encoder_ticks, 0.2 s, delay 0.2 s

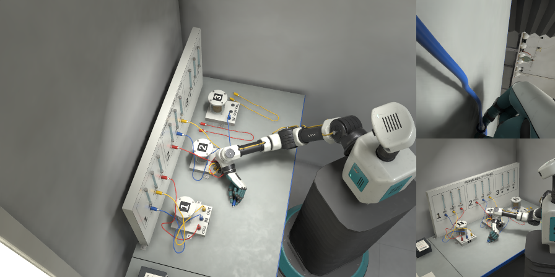R joints 18 34 81 96 -95 -152, 464 -257 11, 59 58 -57, -70 71 0, 0, tips 15 37 123, 15 61 126, 7 44 66, -10 41 58, -22 41 53. Torso joints 312. Base. Camera 872 380 1762, -22 -49 -85, -91 42 -1
2251,2429,2968,3137,968,316,0,15,37,123,15,61,126,7,44,66,-10,41,58,-22,41,53,312,0,0,2048

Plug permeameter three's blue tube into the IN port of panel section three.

2239,2454,3030,3152,981,365,0,17,54,117,19,39,117,7,45,63,-10,41,57,-22,42,51,312,0,0,2048
